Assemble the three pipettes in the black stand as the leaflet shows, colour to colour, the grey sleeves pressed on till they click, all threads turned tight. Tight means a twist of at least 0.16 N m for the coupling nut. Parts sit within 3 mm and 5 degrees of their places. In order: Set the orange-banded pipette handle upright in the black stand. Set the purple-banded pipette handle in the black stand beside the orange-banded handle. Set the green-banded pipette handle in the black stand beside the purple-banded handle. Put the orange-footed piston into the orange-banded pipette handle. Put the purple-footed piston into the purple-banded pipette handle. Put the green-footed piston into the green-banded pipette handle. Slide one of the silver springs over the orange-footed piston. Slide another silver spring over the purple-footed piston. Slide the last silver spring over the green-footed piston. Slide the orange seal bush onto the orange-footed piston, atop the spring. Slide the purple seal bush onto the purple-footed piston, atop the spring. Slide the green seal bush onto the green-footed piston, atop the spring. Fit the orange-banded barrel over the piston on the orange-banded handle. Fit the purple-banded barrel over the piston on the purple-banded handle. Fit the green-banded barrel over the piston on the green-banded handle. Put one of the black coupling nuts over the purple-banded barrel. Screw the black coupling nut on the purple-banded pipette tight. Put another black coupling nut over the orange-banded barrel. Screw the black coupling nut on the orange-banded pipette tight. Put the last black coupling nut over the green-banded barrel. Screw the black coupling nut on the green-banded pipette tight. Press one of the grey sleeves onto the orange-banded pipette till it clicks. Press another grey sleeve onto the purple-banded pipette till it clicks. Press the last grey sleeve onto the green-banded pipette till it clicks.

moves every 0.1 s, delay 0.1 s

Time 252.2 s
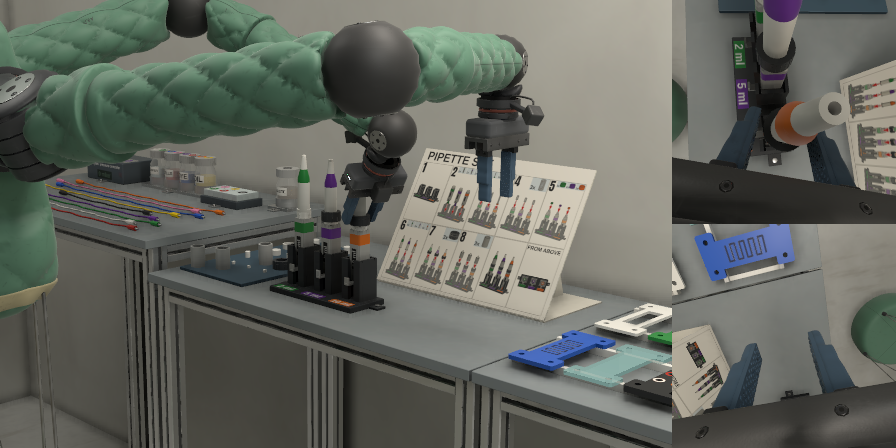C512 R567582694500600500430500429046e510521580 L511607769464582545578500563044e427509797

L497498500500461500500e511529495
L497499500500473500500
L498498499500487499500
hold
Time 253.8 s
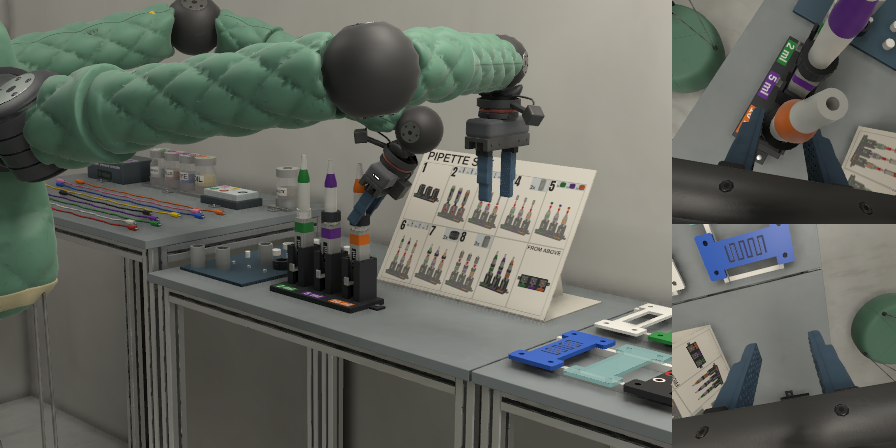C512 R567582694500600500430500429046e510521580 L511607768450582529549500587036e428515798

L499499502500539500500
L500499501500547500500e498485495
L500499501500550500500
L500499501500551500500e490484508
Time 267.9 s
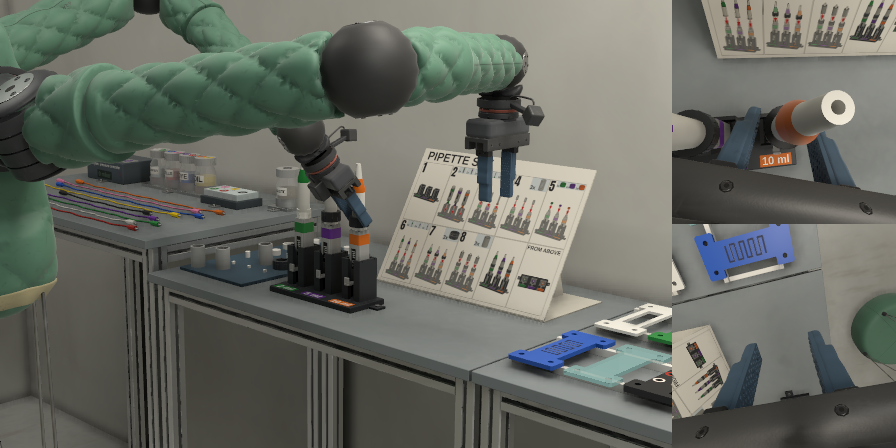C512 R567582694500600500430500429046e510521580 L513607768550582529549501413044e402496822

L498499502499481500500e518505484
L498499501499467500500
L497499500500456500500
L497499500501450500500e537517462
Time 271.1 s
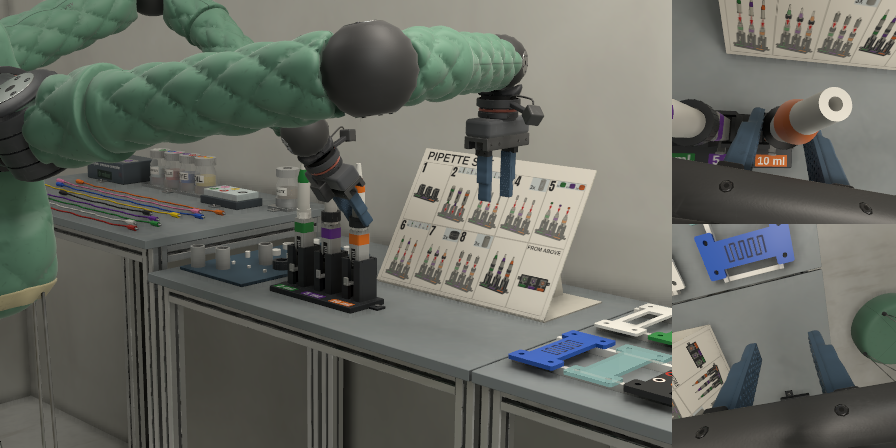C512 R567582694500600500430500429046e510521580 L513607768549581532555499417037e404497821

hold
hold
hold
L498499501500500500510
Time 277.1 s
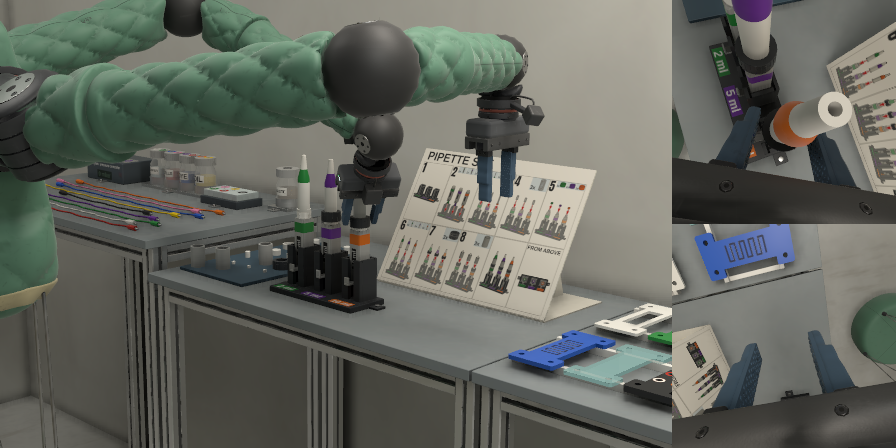C512 R567582694500600500430500429046e510521580 L512608769480582554594500534045e423506801

L497498499500475500483e512521490
L498498499500487499500
L498498500
hold
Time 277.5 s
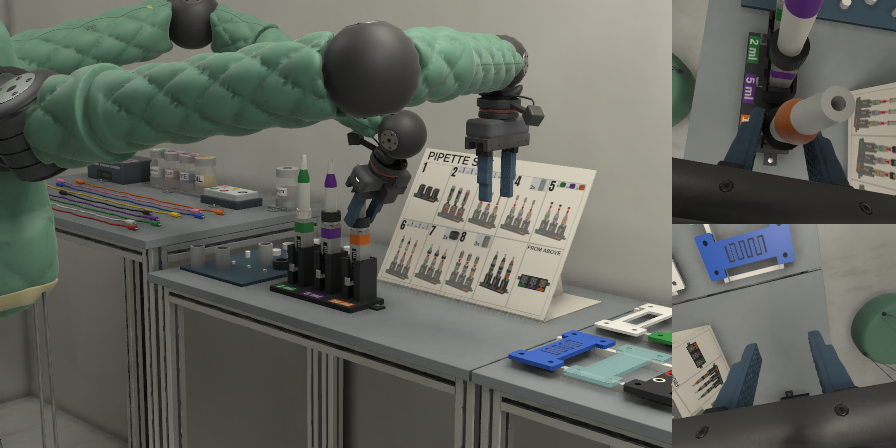C512 R567582694500600500430500429046e510521580 L511608769464582545578500562037e427512799

L498498501500502500500
L499498501500508500500
L499498501500517500500
L500498501500530500500e499493498
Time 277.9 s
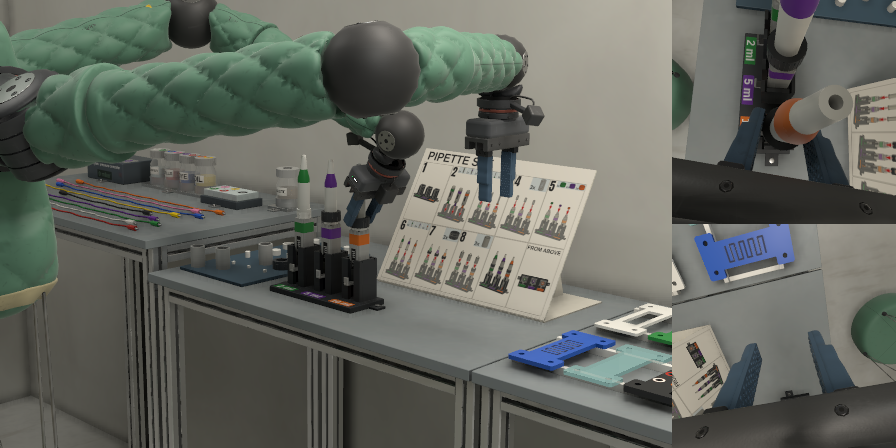C512 R567582694500600500430500429046e510521580 L511608769468582547583500556037e426511799

L500498500500541500500
L500498501501547500500e489486510
L500498501500548500500
L500498499500549501500e483488519
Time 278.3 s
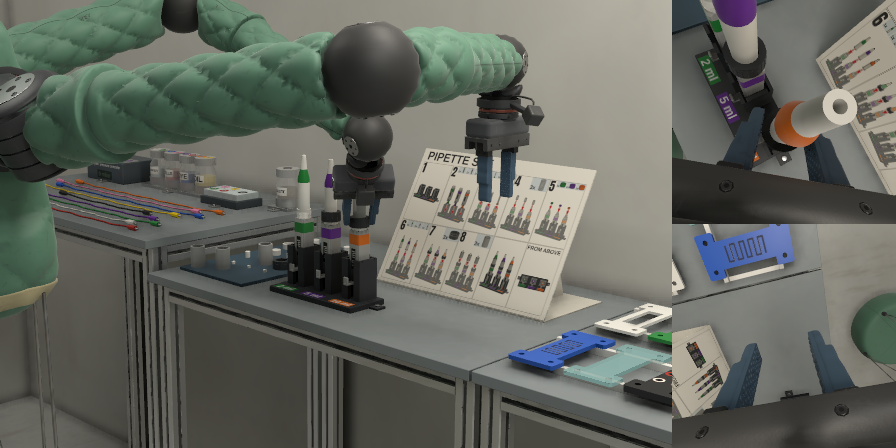C512 R567582694500600500430500429046e510521580 L512608769498582558600499504038e422504803

L499498499500548501500
L499498498500538501500
L498498497500526501500e490501514
L497498497500515501500
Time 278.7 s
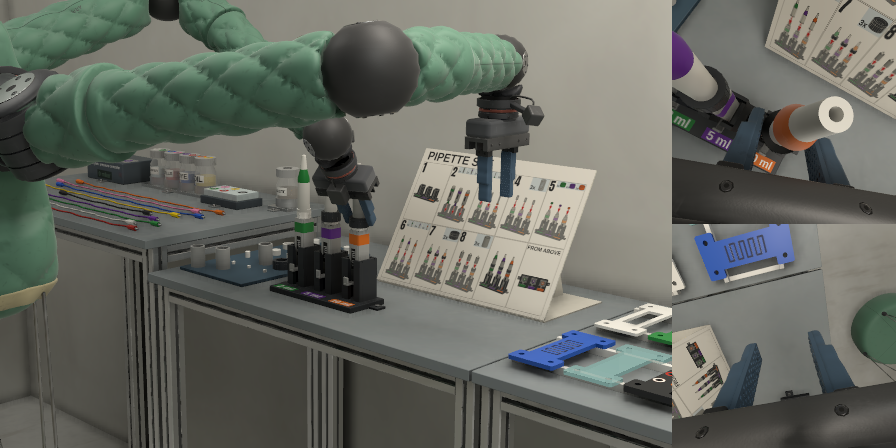C512 R567582694500600500430500429046e510521580 L513608769532581549584500445037e412498813

hold
hold
hold
L497498499500500501510
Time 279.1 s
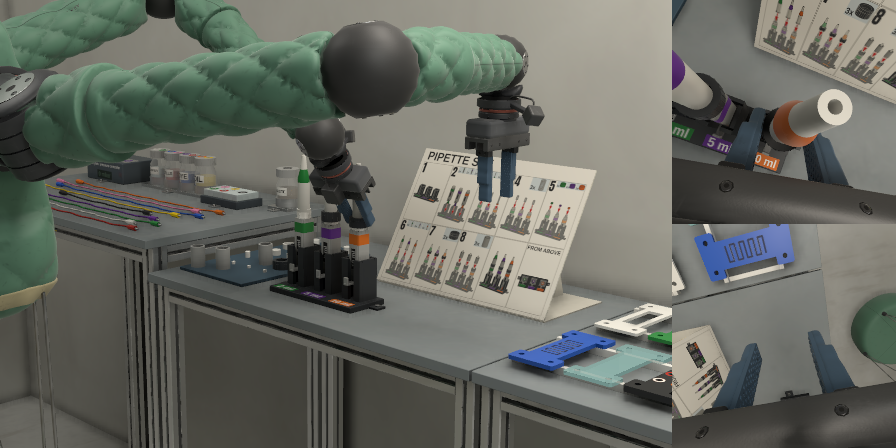C512 R567582694500600500430500429046e510521580 L513608769534581547581500441036e411498814

L497498499500500501508
hold
L498498500
L499499500500499500500
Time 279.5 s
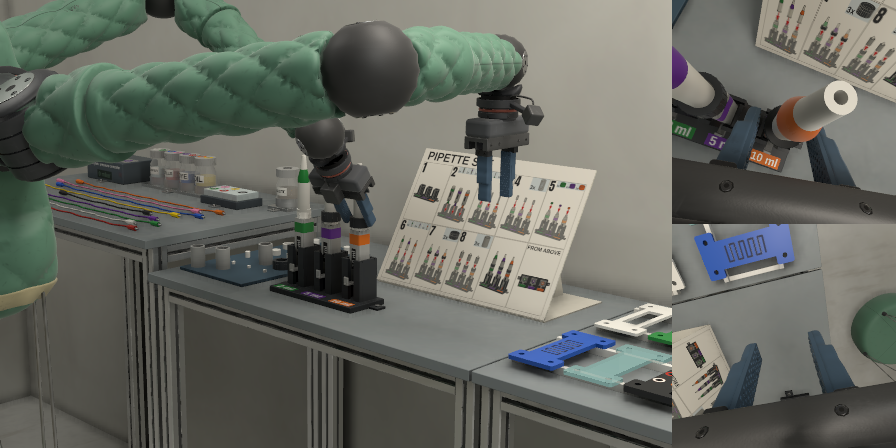C512 R567582694500600500430500429046e510521580 L513607769533582547581501441044e411497814

L499499501499493500500
L498499501499484499500
L498498501500471499500e522513478
L497498500500459500500
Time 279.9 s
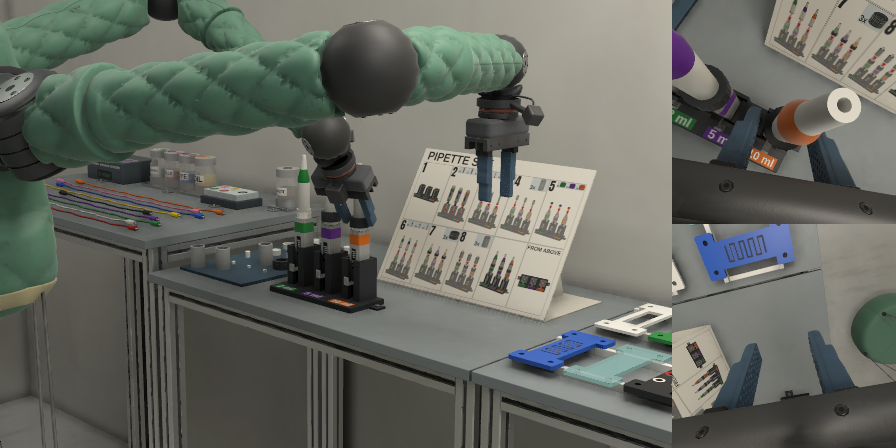C512 R567582694500600500430500429046e510521580 L513608769526582551589500455044e412499813

L497498499500454500500e530523470
L496499500500453500500
L496498500501453500500e524529477
L496499500500456500500e521530481
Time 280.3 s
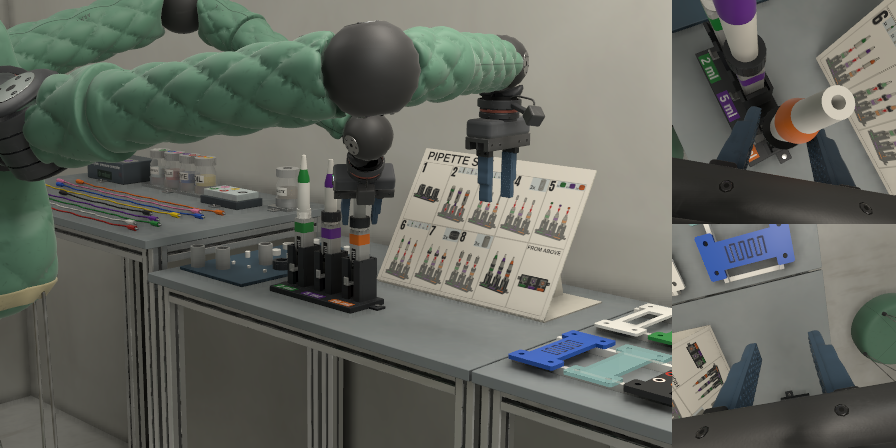C512 R567583694500600500430500429046e510521580 L512607769489582556598500520044e422505803

L497498500500465500500e516525485
L497498500500477500484
L497498500500489500500
L498498500500496500500
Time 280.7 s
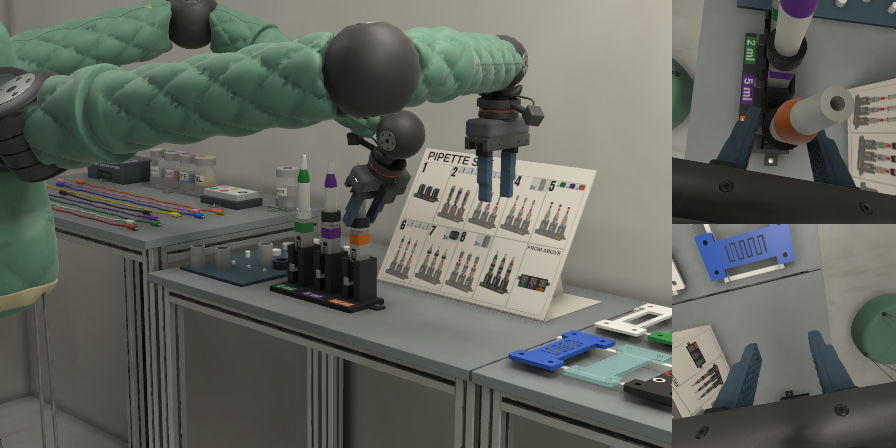C512 R567582694500600500430500429046e510521580 L511607769465582545579500562037e426512799

hold
L498499500500502500500
L499499500500508500500
L499499501500517500500
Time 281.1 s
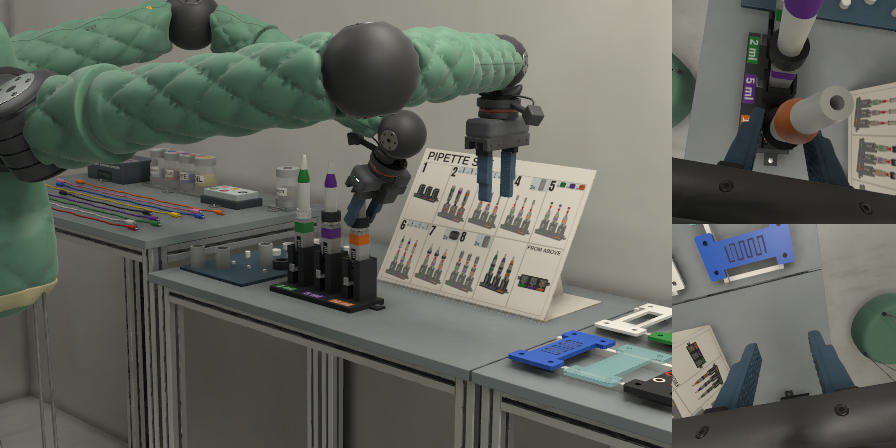C512 R567582694500600500430500429046e510521580 L512607769466582546581500559037e426512799

L499499501500530500500e498492499
L500499501500541500500
L500498501500548500500e489485510
L500498501500549500500
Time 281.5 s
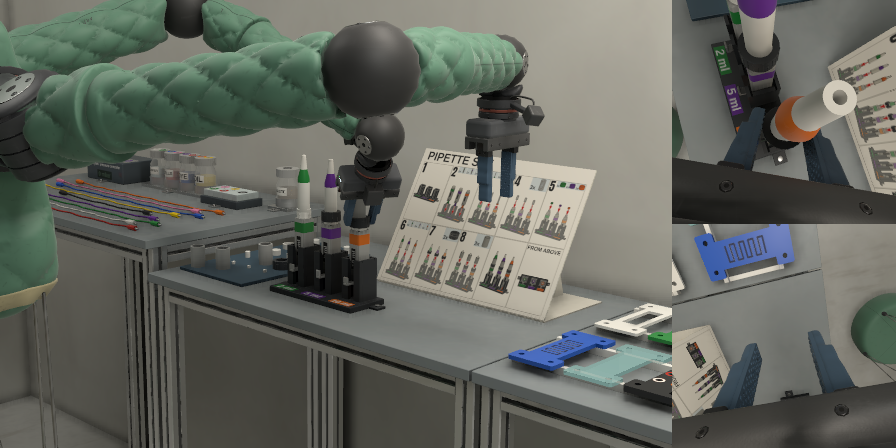C512 R567582694500600501430500429046e510521580 L512608769488582557598500521038e424507801

L500498499500550500500e482488520
L499498499500548501500
L499498498500537501500
L498498498500527501500e489500515
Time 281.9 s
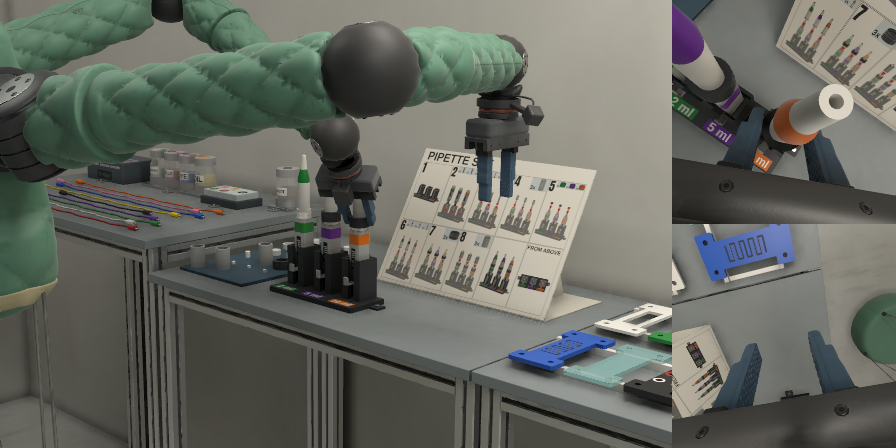C512 R567582694500600500430500429046e510521580 L513608769526581552590500456038e415499810

L498498499500514501500
hold
hold
hold
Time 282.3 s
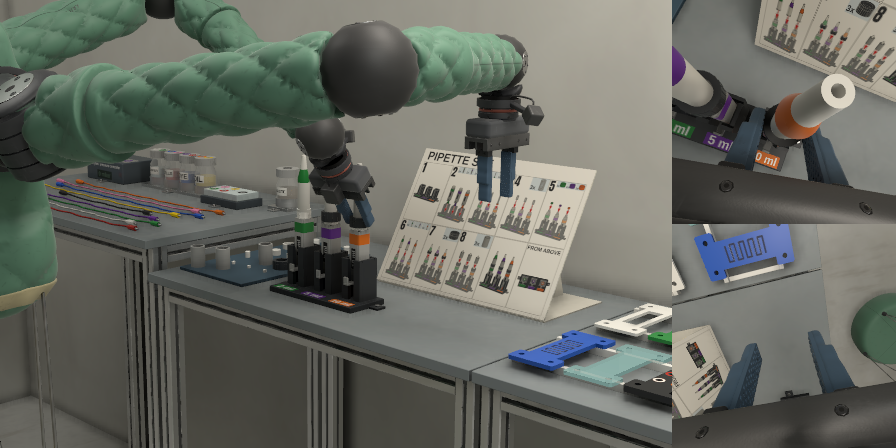C512 R567582694500600500430500429046e510521580 L513608768533582547581500442036e411498814

L498498501500501500510
L498498501500501500508
hold
hold
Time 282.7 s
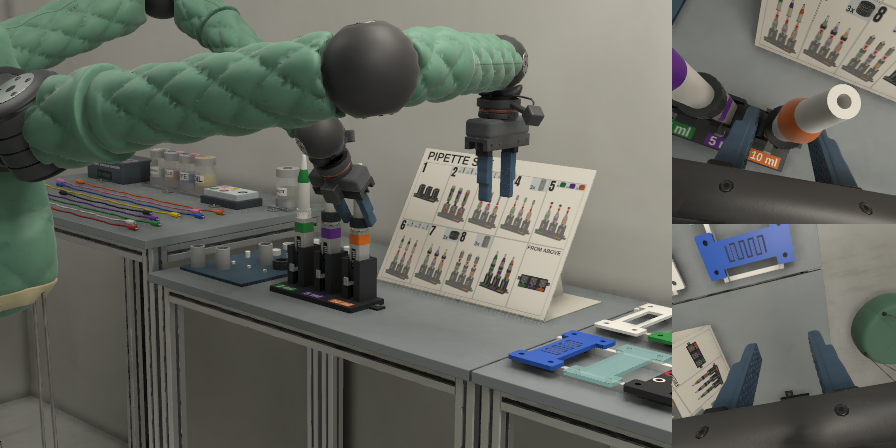C512 R567582694500600500430500429046e510521580 L513608769534582546581500441046e410498815

L499498500500499500500
L499498500500492500500
L498499501500483499500
L497499501500470499500e523513477
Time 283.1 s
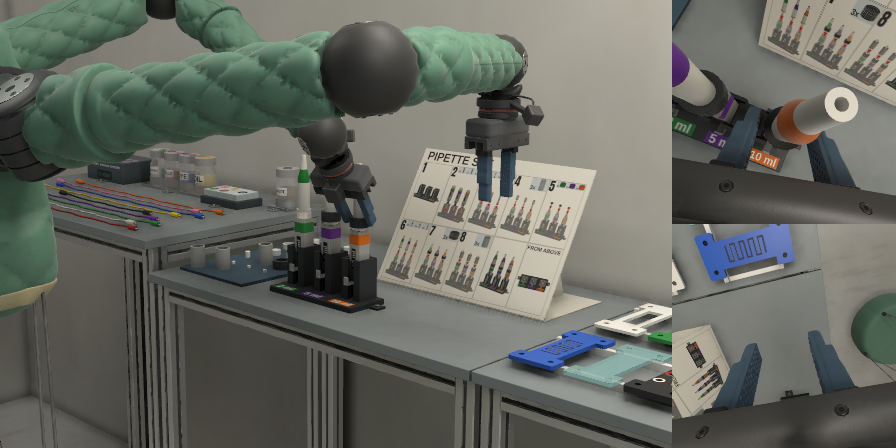C512 R567582694500600500430500429046e510521580 L513607769530582549585500447044e411498814

L497498501500460500500
L497498499500455500500
L496499500500454500500e527528475
L496498500500454500500e525528476
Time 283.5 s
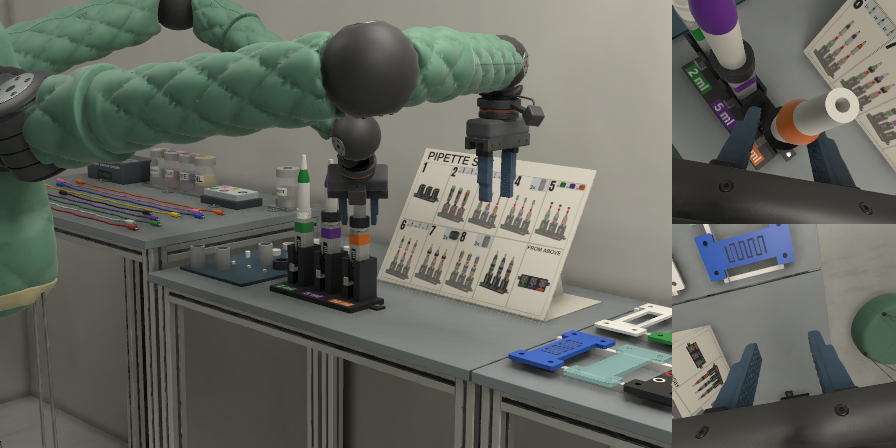C512 R567583694500600500430500429046e510521580 L512608769494582557599500511044e421505803

L496498500500455500500e521529481
L497498499500465500500e517527486
L497499500501476500484
L497499500501488500500
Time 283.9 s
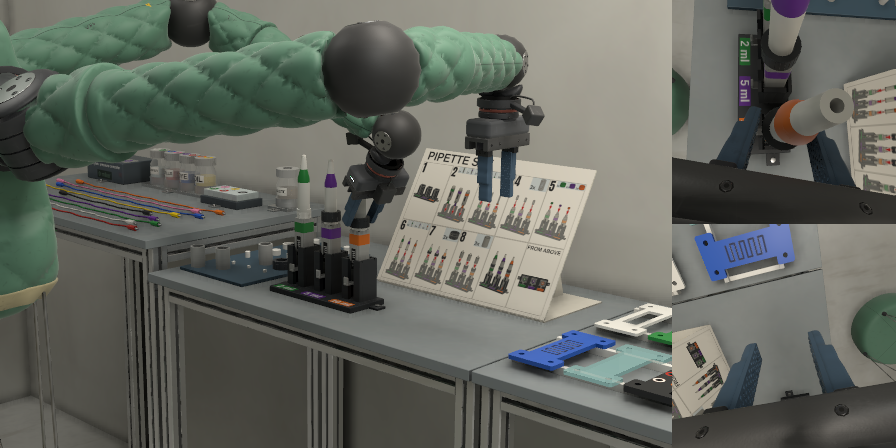C512 R567582694500600500430500429046e510521580 L512607769468582547583500556044e426511800

L498498500500496500500
hold
L499498500500502500500
L499499500500508500500
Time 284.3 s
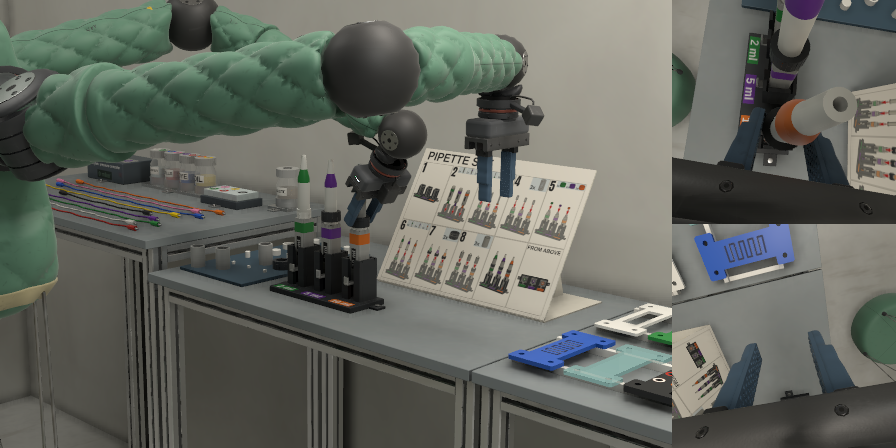C512 R567582694500600500430500429046e510521580 L511607769464582545578500562037e427513799

L499499500500516500500
L499498501500530500500e497492500
L499498501500542500500
L499498502500547500500e488484510
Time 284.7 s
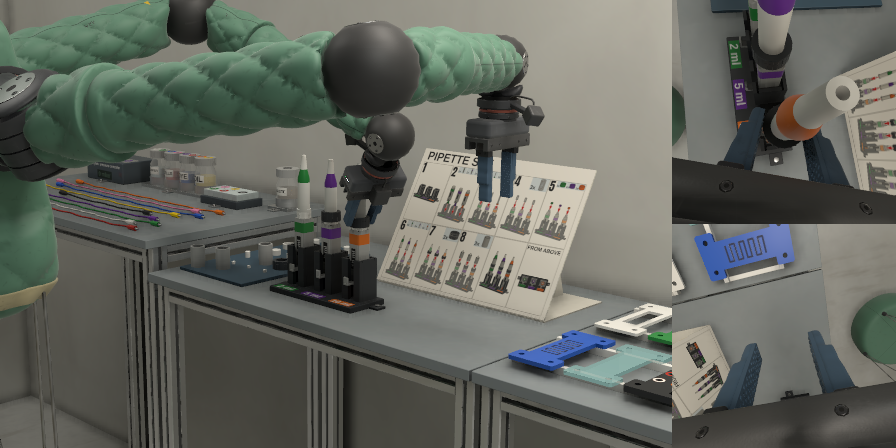C512 R567583694500600500430500429046e510521580 L512608769484582555596500529037e424507801

L500498501500550500500
L500498499500550501500e483488519
L500498499500547501500
L499498499500537501500
